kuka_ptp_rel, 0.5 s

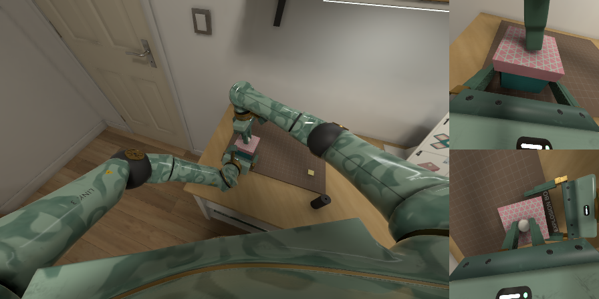R joints 61 16 -62 68 103 -136 40, 506 -163 906, -16 -19 -97, -80 60 2, 23. L joints 64 -5 -123 70 -3 -58 -49, 482 -149 837, 74 -52 -43, -57 -82 0, 110. Torso joints 390. Base. Camera 119 -10 1415, 56 -8 -82, -14 -99 0

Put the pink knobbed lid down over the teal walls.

R: PTP_REL {A1 0.25, A2 -0.03, A3 -0.48, A4 0.28, A5 0.64, A6 -0.61, A7 0.94}
R: GRIP(54.9)
L: PTP_REL {A1 0.01, A2 0.06, A3 0.04, A4 0.22, A5 0.05, A6 -0.20, A7 -0.03}
